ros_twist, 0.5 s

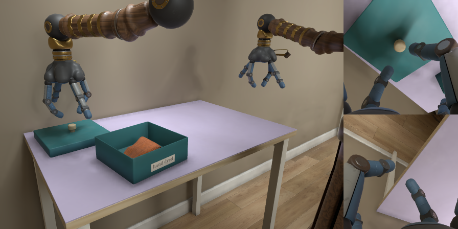R 538 -247 149, 0 0 -100, 15 99 0, 36, tips 0 -28 179, 146 0 158, 0 28 179, -146 0 157. L 636 626 110, -1 -2 -100, 21 -98 1, 47, tips 0 34 179, 145 0 158, 0 -33 179, -146 0 158. Base. Camera -275 766 374, 81 -50 -30, -52 -85 1

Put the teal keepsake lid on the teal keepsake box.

right_twist: {linear: {x: 0.000, y: 0.000, z: 0.000}, angular: {x: 0.00, y: 0.00, z: 0.00}}
right_gripper: {position: 0.036}
right_thumb: {thumb_x: 0.000, thumb_y: 0.000, thumb_z: 0.000}
right_index: {index_x: 0.000, index_y: 0.000, index_z: 0.000}
right_middle: {middle_x: 0.000, middle_y: 0.000, middle_z: 0.000}
right_ring: {ring_x: 0.000, ring_y: 0.000, ring_z: 0.000}
left_twist: {linear: {x: 0.008, y: 0.007, z: -0.046}, angular: {x: 0.00, y: 0.00, z: 0.00}}
left_gripper: {position: 0.048}
left_thumb: {thumb_x: 0.000, thumb_y: 0.000, thumb_z: 0.000}
left_index: {index_x: 0.000, index_y: 0.000, index_z: 0.000}
left_middle: {middle_x: 0.000, middle_y: 0.000, middle_z: 0.000}
left_ring: {ring_x: 0.000, ring_y: 0.000, ring_z: 0.000}
cmd_vel: {linear: {x: 0.000, y: 0.000}, angular: {z: 0.000}}
